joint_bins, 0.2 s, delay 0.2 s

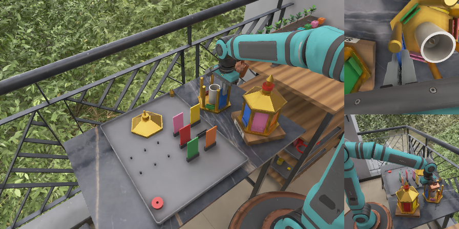R joints 1 1 112 0 66 79, 642 -10 828, 0 0 -100, 98 18 0, 3. Camera 5 480 1479, 67 -24 -71, -40 -91 -8

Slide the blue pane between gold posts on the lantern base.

128 128 128 128 128 128 75
